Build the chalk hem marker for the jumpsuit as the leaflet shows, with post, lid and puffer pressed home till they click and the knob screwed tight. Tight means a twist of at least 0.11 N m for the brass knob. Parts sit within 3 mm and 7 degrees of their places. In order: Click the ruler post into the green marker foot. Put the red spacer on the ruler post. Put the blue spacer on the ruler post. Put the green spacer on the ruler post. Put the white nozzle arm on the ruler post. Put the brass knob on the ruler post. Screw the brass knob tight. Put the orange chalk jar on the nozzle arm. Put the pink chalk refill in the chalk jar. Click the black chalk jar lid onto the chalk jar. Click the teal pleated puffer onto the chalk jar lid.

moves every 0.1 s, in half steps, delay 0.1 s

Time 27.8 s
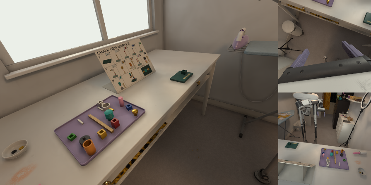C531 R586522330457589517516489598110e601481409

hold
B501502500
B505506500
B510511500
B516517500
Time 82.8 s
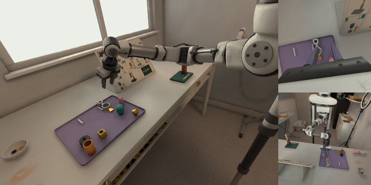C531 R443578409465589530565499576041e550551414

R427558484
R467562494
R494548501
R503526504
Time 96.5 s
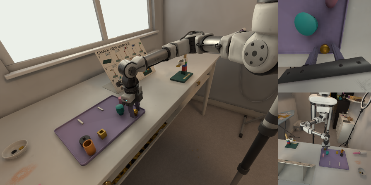C531 R482604378500600500547500588045e561537419

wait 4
R500500500500500500495
hold
hold
R500472500
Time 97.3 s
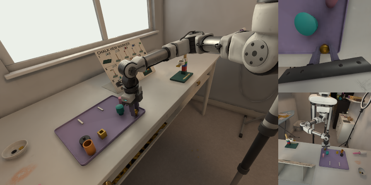C531 R482605378500600500547500588029e561537419

R503444504500498500500
R521430525500486500500e529470506
R540430550500472500500
R561436575500460500500
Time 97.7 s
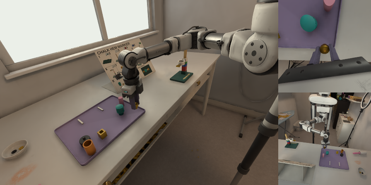C531 R484594381500600500541500591029e564533420

R573444588500450500500
R580448595500446498500
R580450599500446498500
R578450599500444498500e593484484
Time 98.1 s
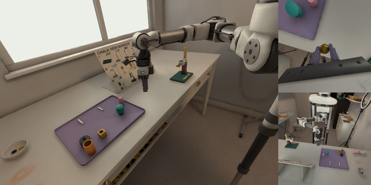C531 R499582400500600500507500600029e584526420

R580450597500444500500e585490479
R580452597500444500500
R580452597500444500500
R580452599500444498500
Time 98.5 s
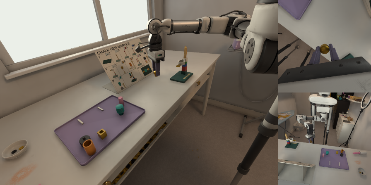C531 R516571420500600499468501595029e603523416

R580454599502444498500
R580456599502444500500e548460474
R580456599500444500500e537458477
R582456600500444500500e524470483
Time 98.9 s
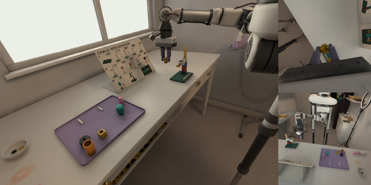C531 R533562441500600499433500575029e615518411

R580458597500444500500e518466484
R582458600502444498500e510460487
R582458600502446498500
R578466595500450500500
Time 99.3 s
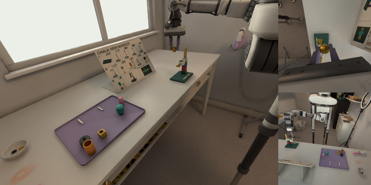C531 R550553462500600499410500543029e619510408

R571474590500456500500
R557490570502472498500
R538502549502488498500
R521506527
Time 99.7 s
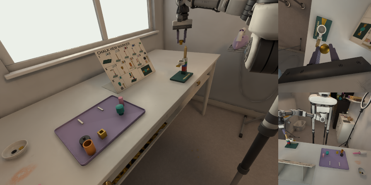C531 R564548478500600499402500519029e617509409

R507504511
R500502502
hold
hold
hold
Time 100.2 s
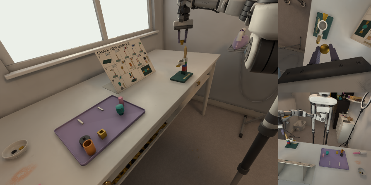C531 R565549481500600500402500518029e616509409

hold
R516502488
R529502478
R529506480
R518508486
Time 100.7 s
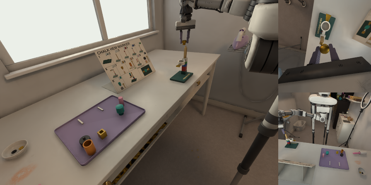C531 R569550478500600500402500518029e619510407

R507514495
R504514499
R502514500
R500514500
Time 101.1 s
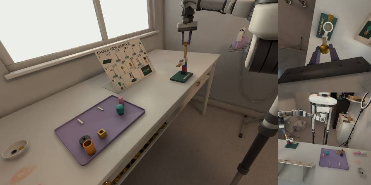C531 R571552477500600500402500518029e622511406

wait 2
R500508500
hold
R500508500500508500500
R500508502500546500500
